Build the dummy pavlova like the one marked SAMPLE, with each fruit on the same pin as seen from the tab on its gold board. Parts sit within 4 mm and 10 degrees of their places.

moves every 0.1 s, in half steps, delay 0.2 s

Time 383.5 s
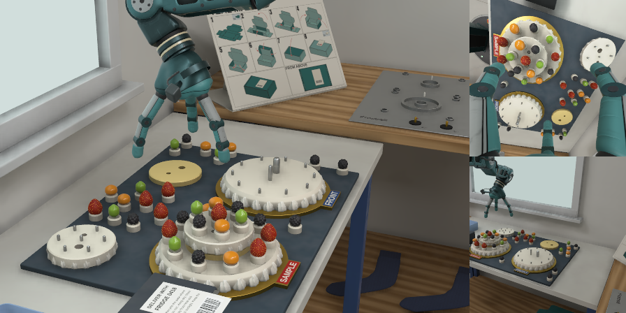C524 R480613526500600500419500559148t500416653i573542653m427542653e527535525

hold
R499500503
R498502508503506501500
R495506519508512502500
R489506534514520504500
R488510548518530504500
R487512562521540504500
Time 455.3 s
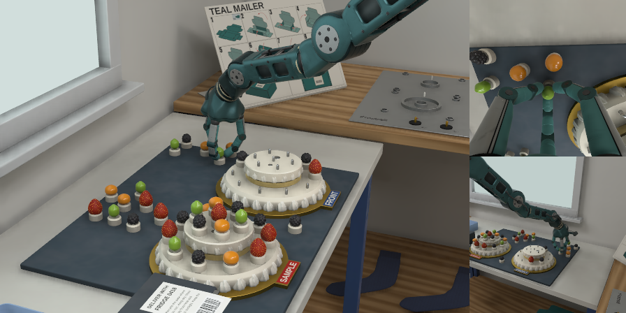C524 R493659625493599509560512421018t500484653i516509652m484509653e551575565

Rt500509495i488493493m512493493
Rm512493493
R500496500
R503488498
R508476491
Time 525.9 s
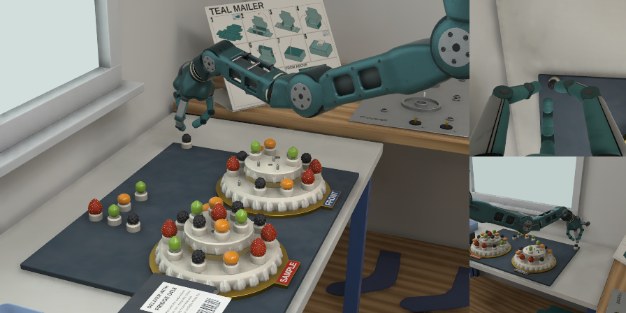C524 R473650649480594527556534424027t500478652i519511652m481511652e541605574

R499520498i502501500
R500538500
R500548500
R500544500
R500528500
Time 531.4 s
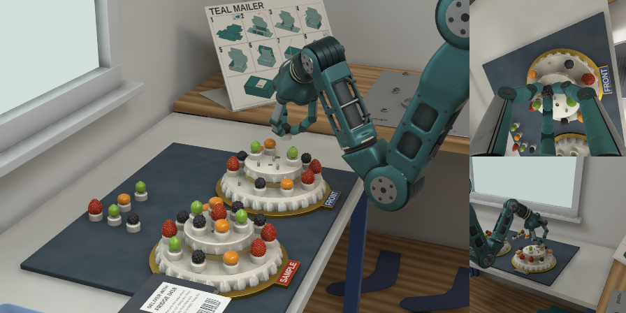C524 R531635595488594533531535411017t500482652i514508652m486508652e577637534

R500512500
hold
hold
R500500500
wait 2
R497502499
R497504499
R500508500
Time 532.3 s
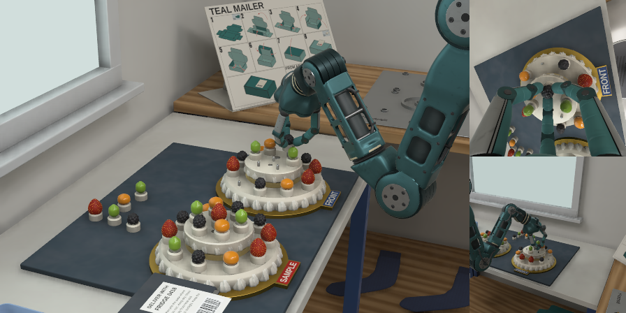C524 R531638594489594533530534411017t500482652i514508652m486508652e580638533

R500510500
R500512500
R500512500
R500514500
R500510500
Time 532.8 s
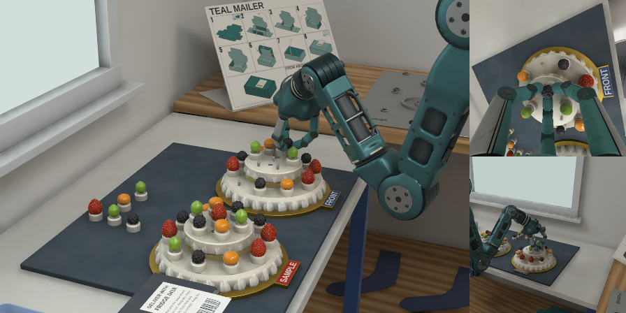C524 R531641594489594533530534411017t500482652i514508652m486508652e581638532

R500506500
hold
hold
Rt500505498i493496496m509496495
Rt500501499i498499499m502499499
Rt500499500i501500500m499500500
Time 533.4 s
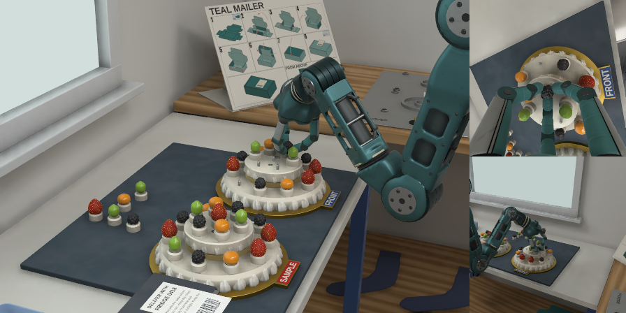C524 R531642594489594533530534411017t500482652i514508652m486508652e582638531

Rt500499500i501501500m499501500
Rt500498500i502501500m498501500
Rt500497500i502501500m498501500
Rt500497500i503501500m497502500
Rt500499500m498501500
R500496500m497502500
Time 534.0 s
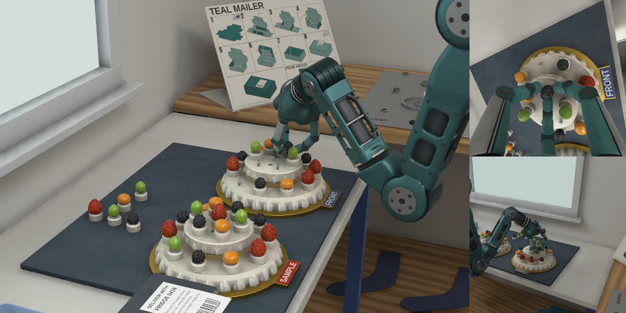C524 R531643594489594532530534411022t500479652i517510652m484509652e582639531

R500490500m498501500
R500480500t500499500
R497466499i501501500
R488456495500496500500
R468460488500492500500
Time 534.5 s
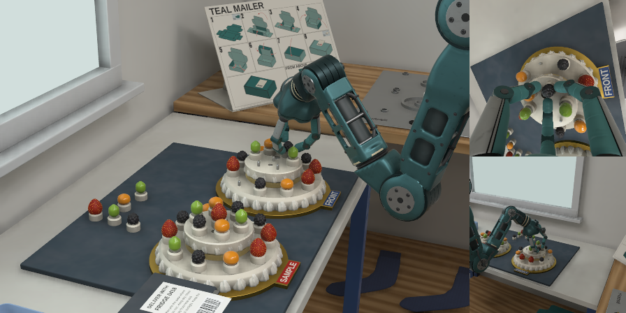C524 R531641594489594532530534411027t500478652i519511652m481511652e581638531

R444472479500486500500
R415486468500480500500
R393496457500474500500
R378500452498472501500
R373500450498474501500
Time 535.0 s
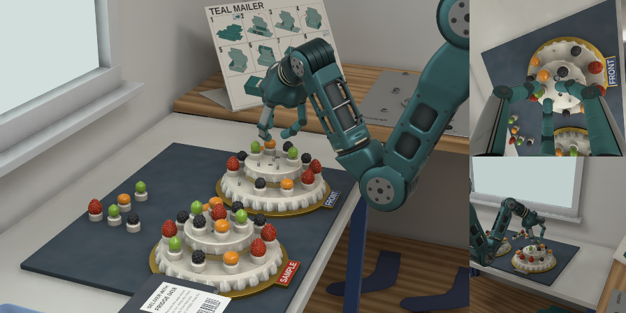C524 R517633589486594531540534415029t500477652i520511652m481511652e568634535

R372500449498476501500
R372500449501478502500
R370500450501478502500
R370502450499480503500
R370512450499482503500
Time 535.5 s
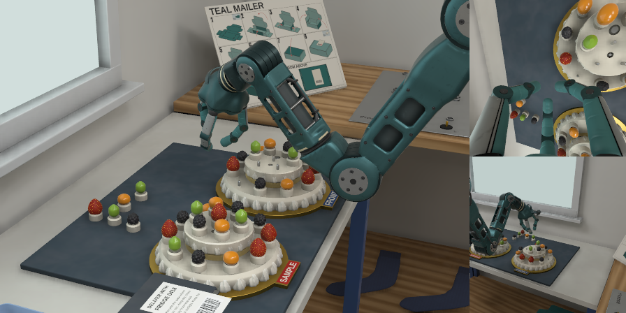C524 R485633576480594527558534426029t500477652i520511652m481511652e552627533

R370526450499484503500
R371544451501486502500
R375558454501488502500
R388564458499490503500
R408556463499492503500
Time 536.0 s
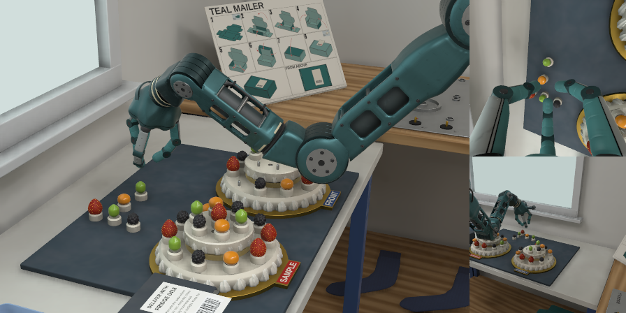C524 R454638564476594524567534434029t500477652i520511652m481511652e539618529

R438540476499494503500
R463524487499496503500
R485512497
hold
hold
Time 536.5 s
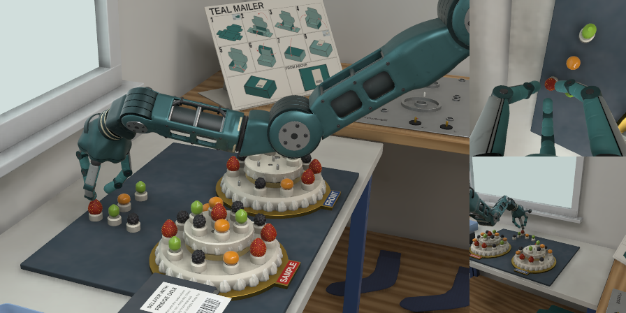C524 R433650555475594522572534439029t500477652i520511652m481511652e526604526

hold
hold
hold
R499500503
hold
hold
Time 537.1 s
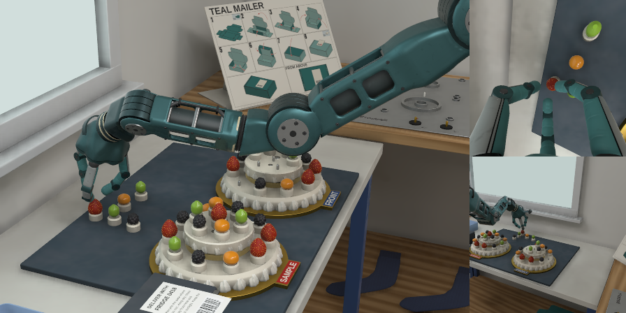C524 R433650555474594522571534439029t500477652i520511652m481511652e526604526

hold
Rt500496500i504502500m496502500
hold
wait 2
R500506500
R500522500
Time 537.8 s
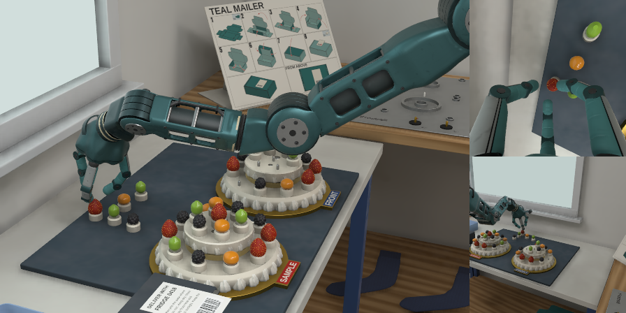C524 R433650556474594522571534439036t500474652i523513652m477513652e526604526

R500540500
R500548500
R500542500
R500524500
hold
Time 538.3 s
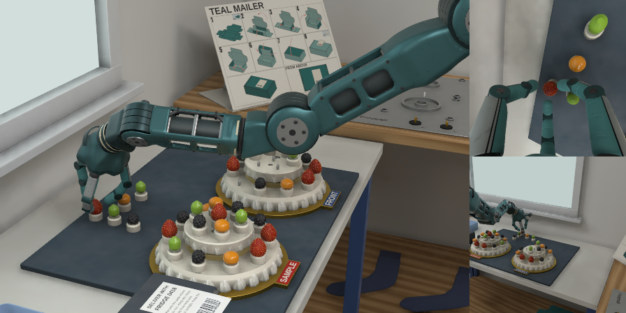C524 R433657556474594522571534439037t500473652i523513652m477513652e526604526

hold
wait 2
Rt500503500i498499500m503498500
Rt500505500i497498500m504498500
Rm504498500
Rt500505500i497498500m504498500
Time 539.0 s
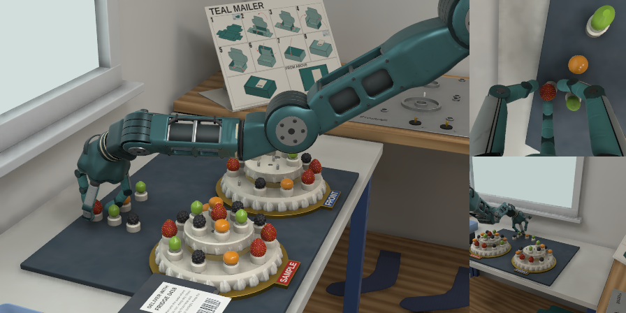C524 R433660556474594522571534439036t500474652i523513652m477513652e526603526

Rt500504500i497498500m504498500
Rt500504500i497498500m504498500
Rt500499500i496498500m501500500
Rt500502499i498499499m503499499
Rt500506497i494497497m507496496
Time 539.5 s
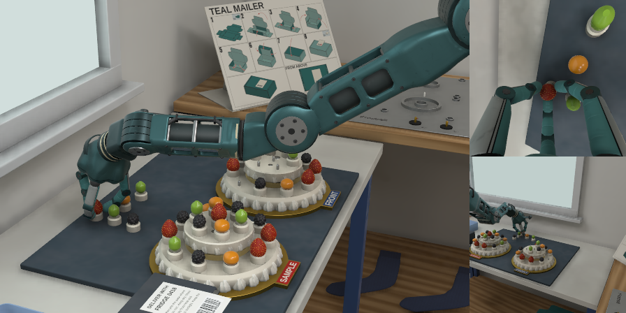C524 R433660556474594522571534439025t500480653i519511652m482510653e526603526

Rt500509497i492495496m510494495
R500496500t500507497
R500488500m508495496
R503474501
R513454506500504500500i493496497
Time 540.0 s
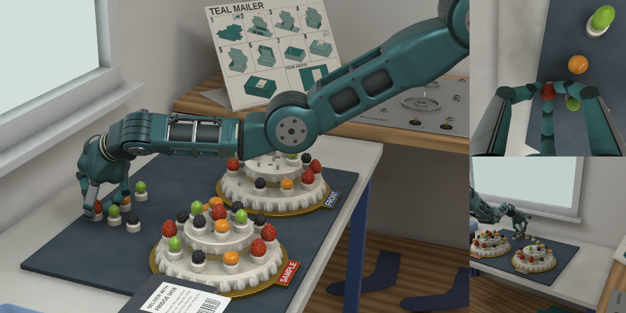C524 R433660556474594522571534439023t500481652i518510652m483510652e526603526

R529434511500510500500
R557414520500518500500
R583406529500526500500t500508497i491495496m510494495
R607408538499536498500i490494495m511493495
R623420543501542497500t500509496m512493494
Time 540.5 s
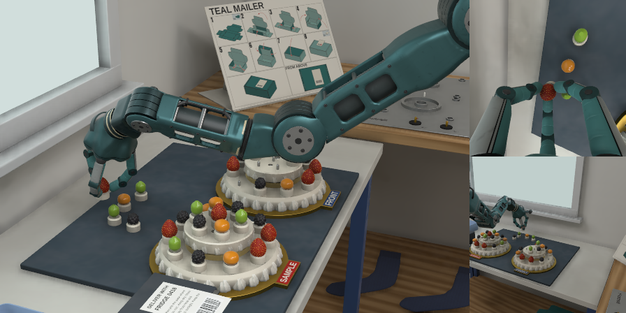C524 R441644558475594524565535433023t500481652i518510652m483510652e532611527

R629442544501546497500i489494495
R630464546501548497500
R629482549499550498500
R629494549499550498500
R628500547501552497500
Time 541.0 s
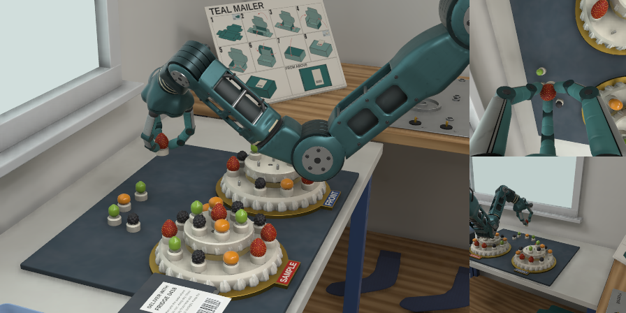C524 R472628569486594531536534413022t500481652i518510652m483510652e541620529

R628502547501554497500
R628502547501558497500
R622504545501558497500
R609512542501552497500
R589524535501542497500
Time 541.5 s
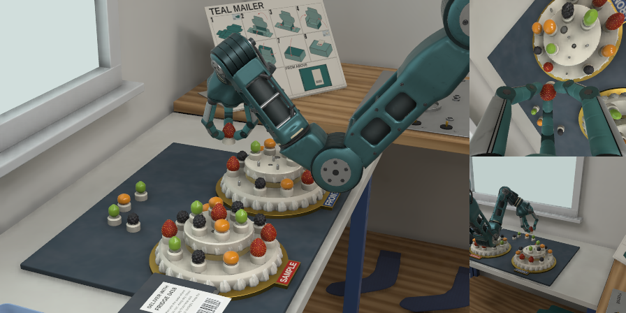C524 R502628580499594534498534406022t500481652i518510652m483510652e549625532

R561538523501530497500
R535544512501518497500i490494495m510493495
R515536505t500506498i493496497m507495497
R504524502m507495497
R500510500500502500500m508495497
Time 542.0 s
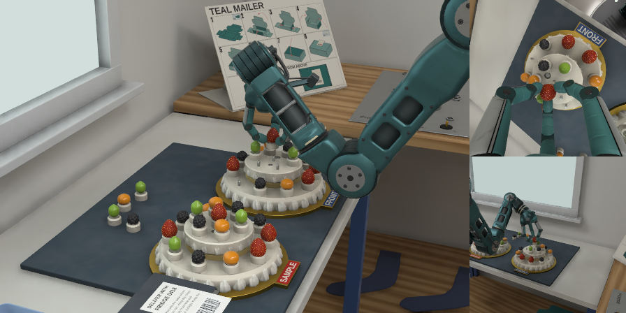C524 R522635587511594532469534411022t500481652i518510652m483510652e557629535

Rm508494496
hold
hold
hold
hold
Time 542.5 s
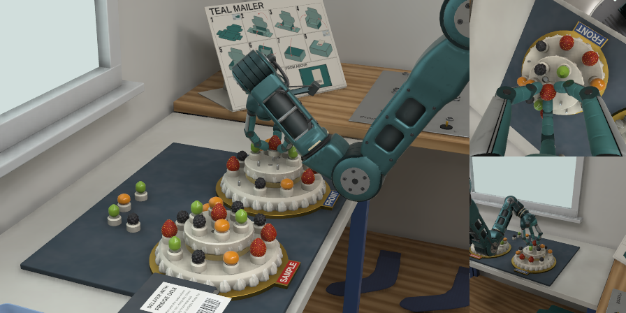C524 R523638588512594532467534412023t500481652i518510652m483510652e559630535

hold
Rm507494496
hold
Rm507494496
Rm507494496
Rm507494496
R497500499m507494496
Rm507494496
R498504501t500507497m507494497
R500508500m507494497
R500512500m507494497
R500512500m507494496
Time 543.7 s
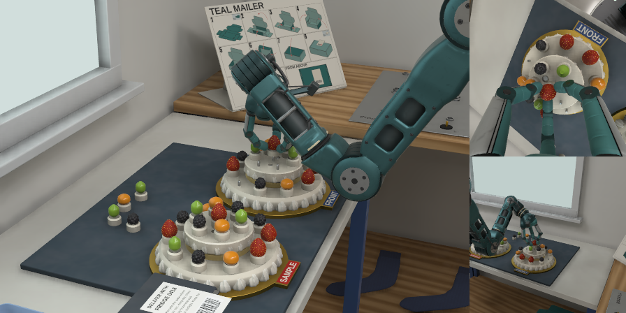C524 R522638588512594532467534412023t500481652i518510652m483510652e559630535

R500512500m507494496
R500512500m507494496
R500512500m507494496
Rm507494496
Rm507494496
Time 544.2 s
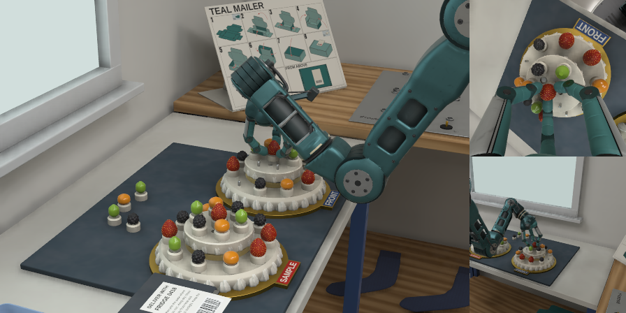C524 R522641588512594532467534412023t500481652i518510652m483510652e560631534

Ri493495497m507494496
Ri494495497m507494496
Rt500504498i496497498m504496498
Rt500501500i499499500m501499500
Rt500499500i501500500m499500500
Rt500498500i501501500m499501500
Rt500498500i502501500m498501500
Rt500497500i502501500m498501500
Rt500497500i503502500m497502500
Rt500497500i502501500
Rt500498500
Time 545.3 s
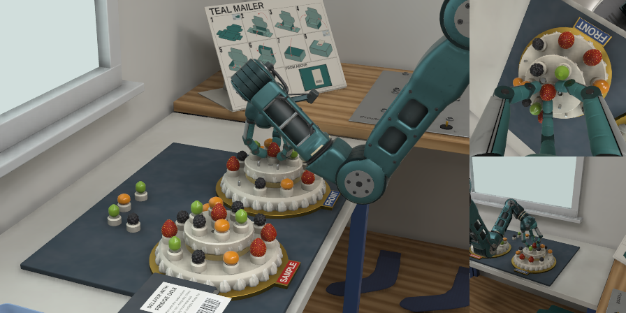C524 R522642588512594532467534412028t500478653i520512652m481511653e560631534

Rt500498500m499501500
R500496500
R500488500
R496478498500496500500
R484462493498490501500
R465456483497482502500
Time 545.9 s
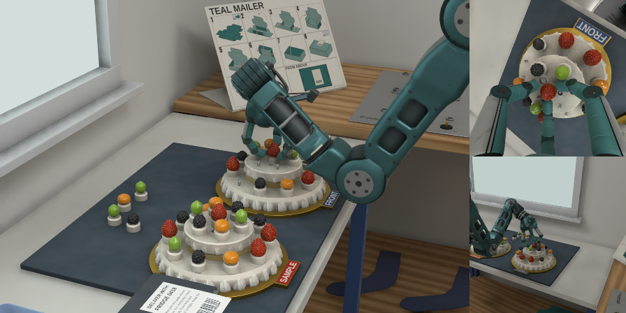C524 R522641588512594532468534412034t500474653i522513652m478513653e559631534

R438462471492468502500
R410476459489454501500
R389486450485442502500
R377496446484438500500
R372500444483438498500
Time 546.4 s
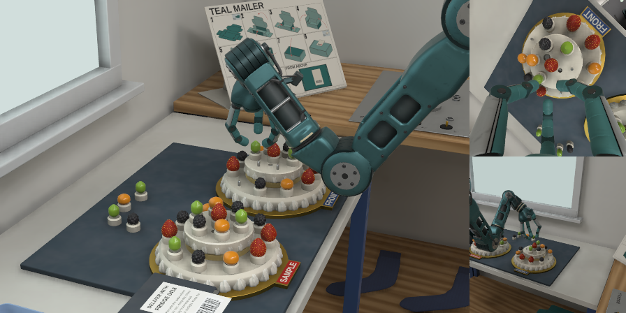C524 R510633582504596529487529405034t500474653i522513652m478513653e552627534

R368504442483440498500
R368512442483442498500
R369526443484446495500
R368544442485446495500
R374558445487450494500
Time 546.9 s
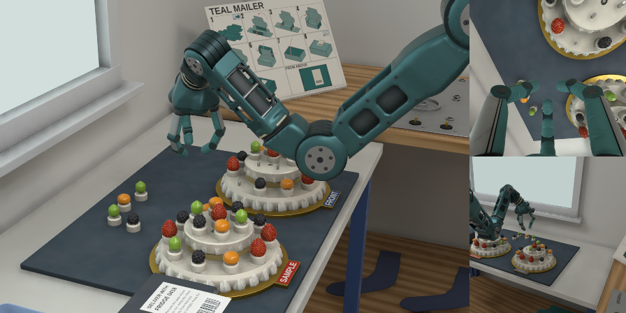C524 R474634566495599513543513411034t500474653i522513652m478513653e536615532

R392562451488458495500
R409556462491466496500
R437544474494476497500
R458530483495484498500
R479516491
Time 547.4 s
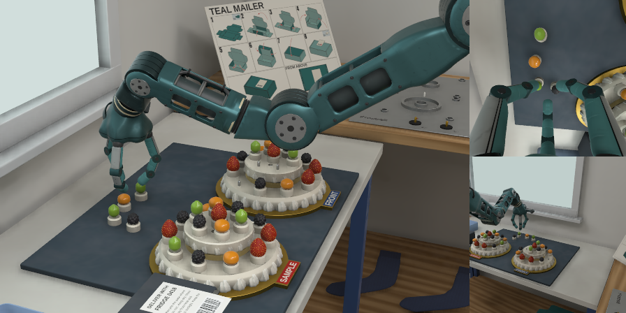C524 R448646554499600502572502431034t500474653i522513652m478513653e525602531

hold
hold
hold
hold
hold
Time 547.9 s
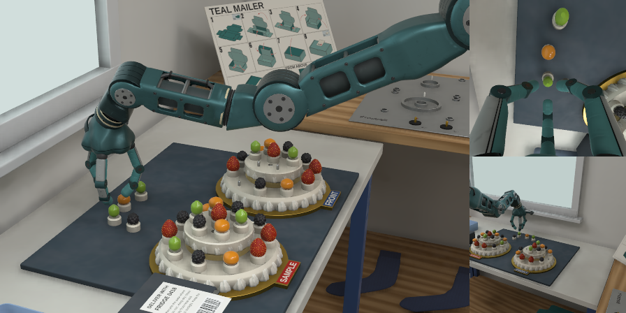C524 R442650551500600500577500436034t500474653i522513652m478513653e521595531

hold
R501500502
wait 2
R500500500
R500504500t500502500i499499500m501499500
R500518500t500504499i496498499m504497499
R500534500t500502500i499499500m501499500
R502544499t500503499i497498499m504498499
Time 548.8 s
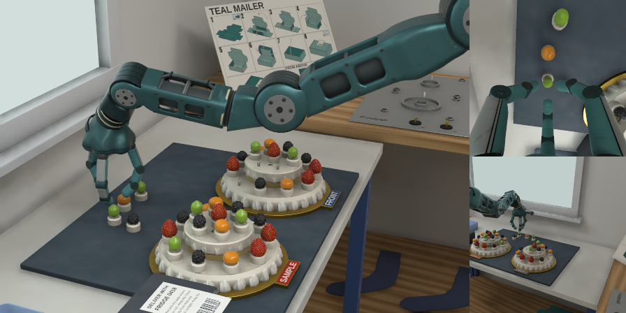C524 R443650551500600500577500436034t500474653i522513652m478513652e521596531

R500542500t500499501i501500501m499501501
R500526500t500499500m499501500
R500508500
hold
hold
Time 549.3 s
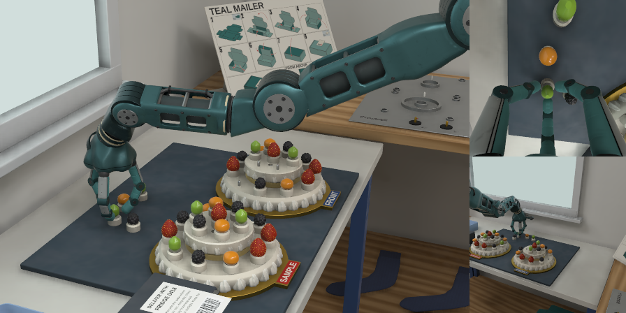C524 R443659551500600500577500436029t500477652i520512652m480511652e521595531

Rt500502500i497498500m502499500
Rt500504500i495497500m504498500
Rt500504500
Rt500504500i495497499m504498500
Rt500504500i495497499m504498500
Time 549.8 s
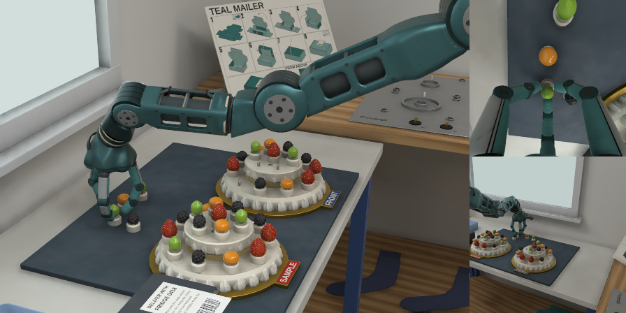C524 R443659551500600500577500436025t500479652i517510653m482511652e521596531

Rt500504500i495497500m504498500
Rt500499500i501500500m504498500
Rt500502499i497498499m502499499
Rt500506497i493496495m507496496
Rt500508497i490494495m508496495
R501500502i491495495
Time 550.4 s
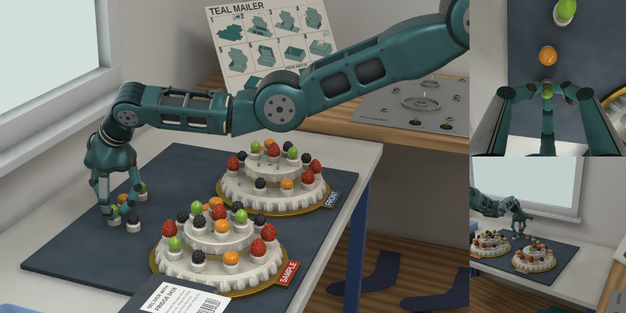C524 R443659551500600500577500436017t500482652i514508652m486508652e521596531

R512492505500504500500i492495496
R525482511500508500500
R548464519500516500500
R569448528500522500500
R593436539502532499500t500508497i490494495m509495496
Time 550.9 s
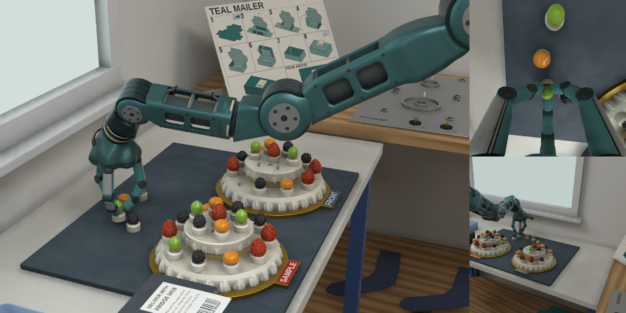C524 R447655553500600500573500432016t500483652i513508652m486508652e526602531

R613430546501540497500t500509496i489493494m510494495
R624438549499544498500i489493494
R625452551499546498500i489493494
R626476552499548498500i489493494
R625498551499550498500i489493494
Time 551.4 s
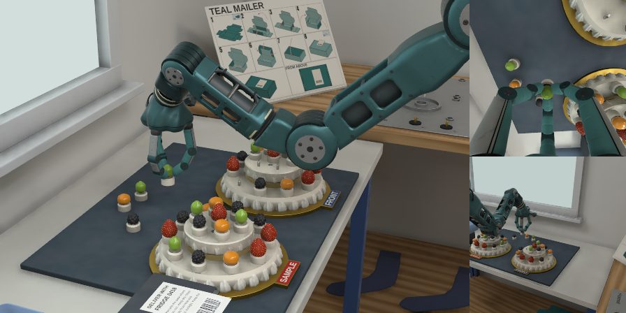C524 R475640564499600500546501411015t500483652i513507652m486508652e539617535

R614520546500548496500
R596532540500542496500
R570534529501530497500
R545526518501520497500t500506497i492495496m507496497
R522514510501510497500i493495496
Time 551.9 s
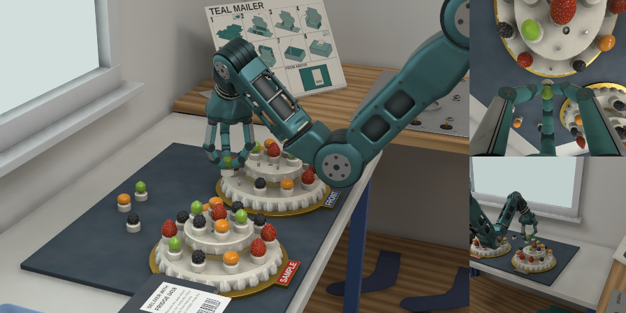C524 R500643575499600500512500401015t500483652i513507652m486508652e550625538

Ri493495496
Ri493495496
R500500500500500500500
hold
R499500498
R501502497
R501506497
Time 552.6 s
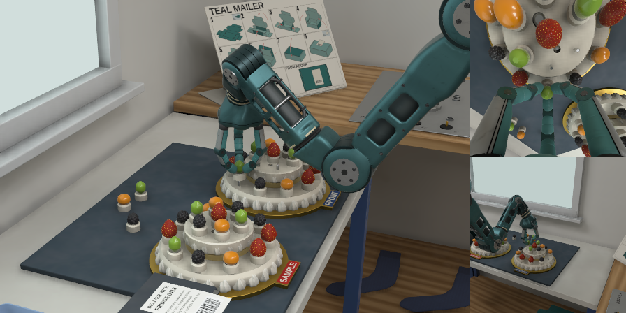C524 R505646576500600500506500400016t500483652i513508652m486508652e555628538

R499510498i493494496
R499512498
R500512500i493494496
R500512500i493494496
R500512500i493494496
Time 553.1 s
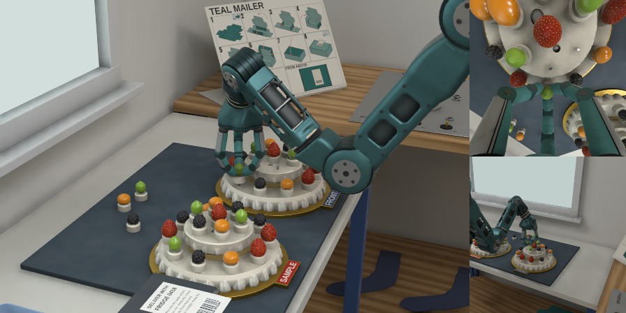C524 R505648576500600500506500400016t500483652i513508652m486508652e556628537

R500510500i493494496
Ri493494496
R500502500i493494496
Rt500507497i492494495m507495496
Ri492494495
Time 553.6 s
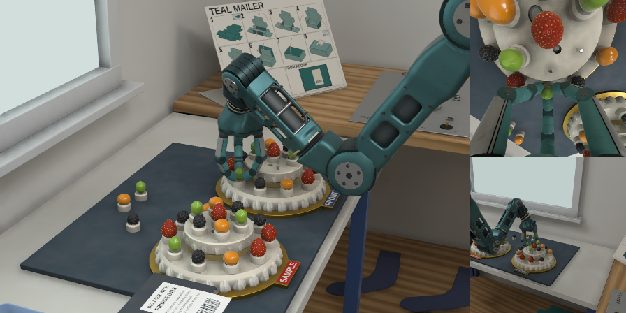C524 R505650576500600500506500400016t500483652i513508652m486508652e556629537

Rt500504499i495496498m505497498
Rt500501500i499499500m501500500
Rt500499500i501500500m499500500
Rt500498500i501501500m499501500
Ri502501500m498501500
Rt500497500i502501500m498501500
Ri502501500m498501500
Ri503502500m498501500
Ri503502500m498501500
Rm498501500
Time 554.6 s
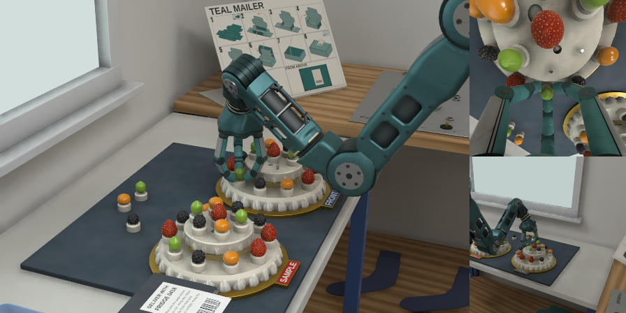C524 R505651576500600500506500400023t500478652i516509652m483510652e557629537

R500496500
R500488500
R496478498
R483466491503496501500
R464462477504490500500
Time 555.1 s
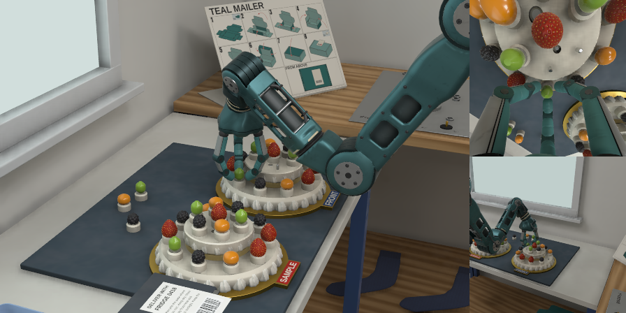C524 R505649576500600500506500400027t500478652i519511652m481511652e556629537

R436472460507480501500
R411486445513474502500
R390496432515470503500
R379500424516470505500
R375504422516472507500
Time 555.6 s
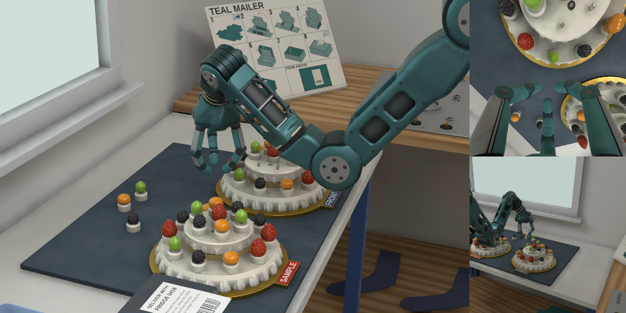C524 R490643567499600507521507402027t500478652i519511652m481511652e548624534

R381512425516474507500
R393528432513476506500
R411536445510480506500
R437532462506488506500
R463522480503494505500
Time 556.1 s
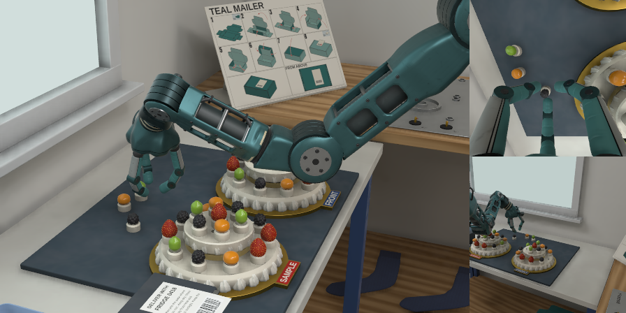C524 R460646549492598519542521412027t500478652i519511652m481511652e535615522

R486512492
R497504499
R501500502501500502500
hold
hold
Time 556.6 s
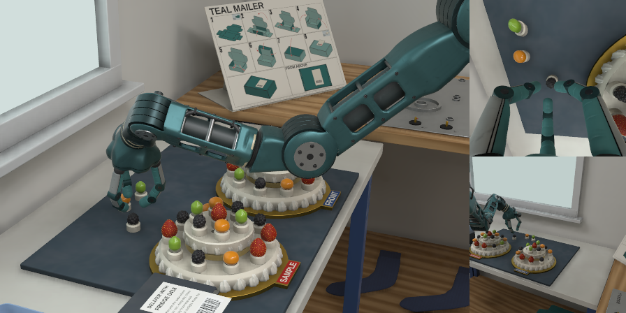C524 R453650545489597521545524414027t500478652i519511652m481511652e532611519

R500518500500496500500t500498500i502501500m498501500
R501538502500494500500
R502550503500494500500
R501546502500494500500
R500530500
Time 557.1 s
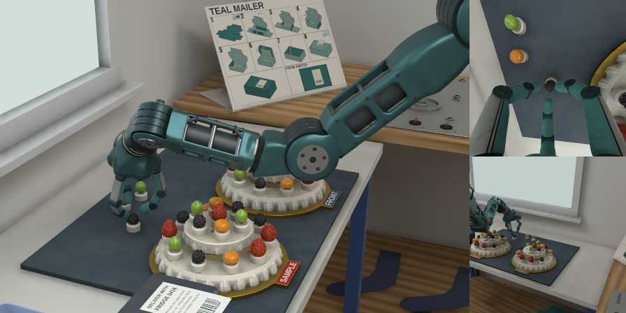C524 R453655545488597521547524415030t500477652i520512652m480512652e533613519

R500512500498498501500
hold
hold
R500498500t500503500i498499500m502499500
Rt500505500i496498500m504498500
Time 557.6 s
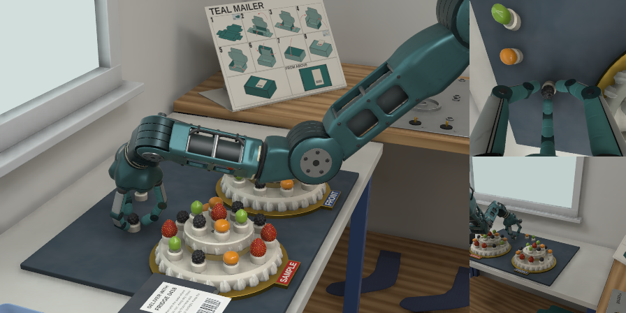C524 R453660545487597520549524416031t500476652i521512652m479512652e535614520

hold
Rt500505500i496498500m504498500
Rt500505500i496498500m504498500
Rt500505500i496498500m504498500
Rt500499500i499500500m502499500
Rt500503498i495497497m505497497
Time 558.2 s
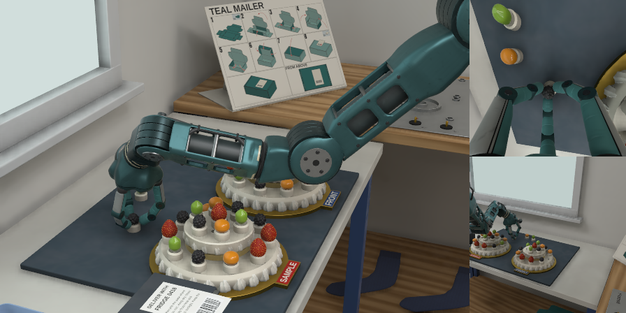C524 R453660545487597520549524416020t500483653i516509653m484509653e535614520

Rt500507496i490494495m509495495
Rt500511495i487493493m512493493
R503498501
R513490506
R528478516500498500500
